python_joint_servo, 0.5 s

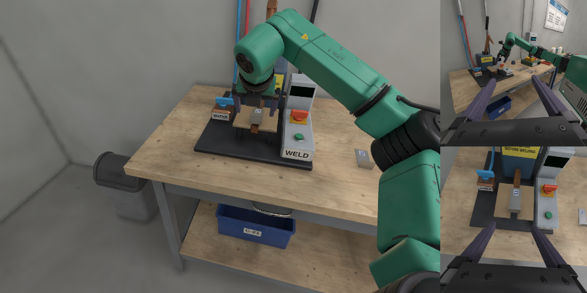R joints 96 67 -71 86 -121 96 56, 536 -395 208, 42 -40 -82, -70 -72 0, 79. L joints 23 44 4 107 -52 81 -43, 383 117 316, 7 -100 -7, -99 -8 13, 80. Torso joints 759. Camera 127 -44 503, 67 -40 -62, -51 -86 0
right.servo_j([1.671, 1.165, -1.231, 1.509, -2.108, 1.683, 0.970])
right.gripper.move(0.079)
left.servo_j([0.408, 0.762, 0.077, 1.866, -0.915, 1.414, -0.748])
left.gripper.move(0.080)
torso.move(0.759)

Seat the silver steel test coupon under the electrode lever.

right.servo_j([1.692, 1.179, -1.211, 1.613, -2.073, 1.777, 1.032])
